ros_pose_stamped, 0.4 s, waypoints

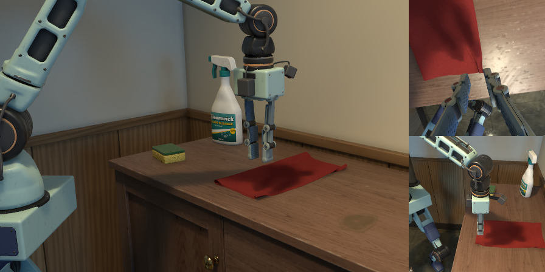R 519 194 107, 0 1 -100, 78 -63 -1, 27. Camera 568 -978 429, -14 96 -24, 99 13 -5
pose: {position: {x: 0.5192, y: 0.1938, z: 0.1071}, orientation: {x: -0.902, y: -0.431, z: -0.001, w: 0.004}}
gripper: {position: 0.0274}

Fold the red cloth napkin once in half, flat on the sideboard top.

pose: {position: {x: 0.5244, y: 0.2309, z: 0.1426}, orientation: {x: -0.902, y: -0.432, z: 0.000, w: 0.004}}
